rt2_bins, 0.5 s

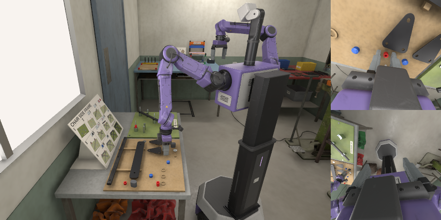R 357 -37 464, 0 0 -100, 0 -100 0, 94. L 60 555 27, 0 1 -100, 95 -32 0, 30. Base. Camera -743 992 702, 80 -43 -41, -47 -88 1

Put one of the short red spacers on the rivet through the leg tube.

0 128 128 128 128 128 128 0 128 128 127 128 128 128 255 128 128 128
